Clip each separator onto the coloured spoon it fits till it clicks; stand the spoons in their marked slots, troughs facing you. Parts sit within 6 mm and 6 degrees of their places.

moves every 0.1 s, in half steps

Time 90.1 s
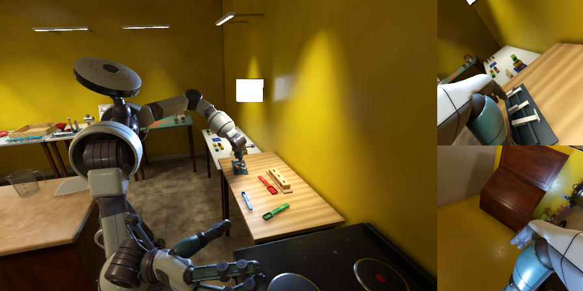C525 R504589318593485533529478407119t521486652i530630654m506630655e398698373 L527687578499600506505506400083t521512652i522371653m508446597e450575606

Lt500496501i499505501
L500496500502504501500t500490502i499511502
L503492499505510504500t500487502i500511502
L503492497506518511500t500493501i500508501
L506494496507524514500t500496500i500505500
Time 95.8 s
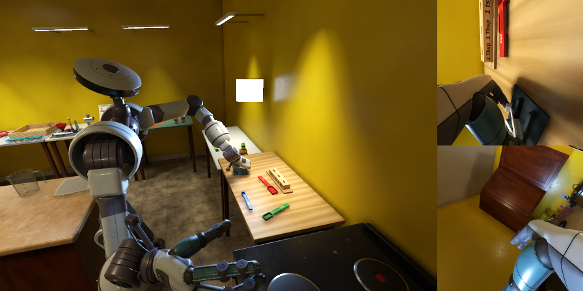C525 R504589318593485533529478407119t521486652i530630654m506630655e398697373 L531699580487564576403477503045t522487653i521397654m508446593e450586606

Lt500498500i501503500
Lt500495500i501506500m500500497
Lt500492500i501508500m500501496
hold
L500498500t500491500i500509500m501500496
L500488500t501491499m501500496
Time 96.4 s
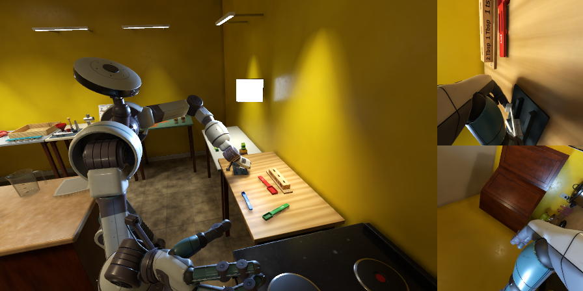C525 R504590318593485533529478407119t521486652i530630654m506630655e398697373 L531699580487564576403477503044t521487654i521399655m508446588e450586606

L500476500m500500496
L500470500m500500496
L500474500
L500484500m500500496
hold
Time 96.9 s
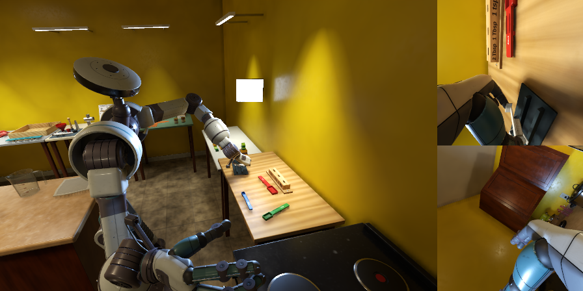C525 R504589317593485533529478407119t521486652i530630654m506630655e398697373 L532693580487564575403477503044t522486653i521399655m509446582e449582607

L500500500t500492500m500499497
hold
hold
L500498500495498498500
L499498502486494496500m500499499
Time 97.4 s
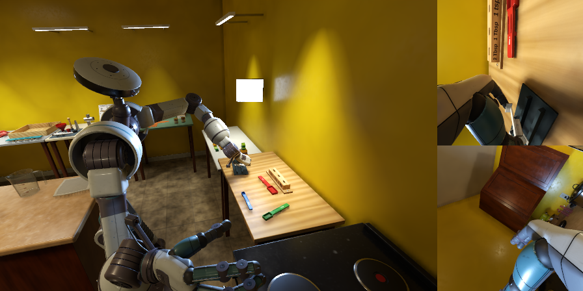C525 R504590317593485533529478407119t521486652i530630654m506630655e398697373 L532693580487565575403477503044t522487653i521399655m509445579e448582608

L498498504477492492500
L497498503472490490500
L496496505468488488500
L497496503466488487500
L498496504464488486500
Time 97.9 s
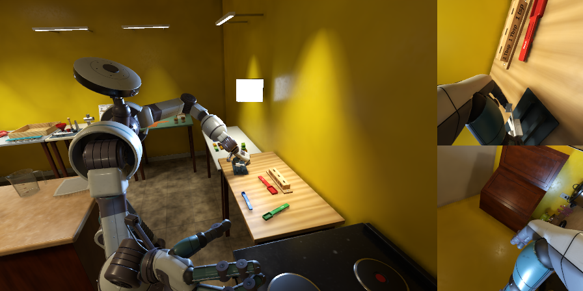C525 R504589318593485533529478407119t521486652i530630654m506630655e398697373 L531693580488584553401487497045t522487653i521399655m509444578e438584616

L496498505464488486500
L496498505464488486500
L496500505464488486500
L496500505464486486500
L496500505464486486500
